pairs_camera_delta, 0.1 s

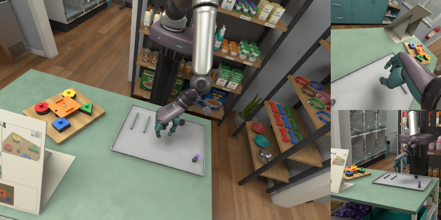R -2 95 649, -14 79 60, -91 13 -39, 16, tips 15 25 124, 15 69 125, 6 43 75, -10 40 66, -21 39 59. Base. Camera 633, 21 -66 -72

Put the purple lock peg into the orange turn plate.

position x=+63 y=+25 z=+1 rotation rx=+5.9 ry=-6.8 rz=-4.5 grip=-1 thumb thumb_x=+0 thumb_y=+0 thumb_z=-1 index index_x=+0 index_y=+0 index_z=+0 middle middle_x=+0 middle_y=+0 middle_z=+0 ring ring_x=+0 ring_y=+0 ring_z=+0 little little_x=+0 little_y=+0 little_z=+0 | base forward=+0 left=+0 turn_left=+0.0
